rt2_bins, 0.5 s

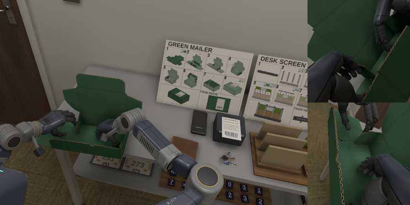R 533 -69 768, -5 6 -100, 57 82 2, 77, tips 14 1 125, 21 93 126, 3 93 125, -12 94 122, -27 95 107. L 558 94 794, 47 -21 -86, -68 55 -50, 42, tips 15 -19 124, 21 -75 125, 4 -76 125, -12 -76 122, -27 -78 109. Base. Camera -58 -279 1568, 73 4 -68, 12 -99 6

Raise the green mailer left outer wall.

0 128 128 128 128 128 128 95 128 135 128 128 123 128 129 118 127 128 128 128 128 128 128 100 164 139 101 125 100 135 128 130 128 128 127 128 128 128 128 128 127 128 128 127 128 128 128 128
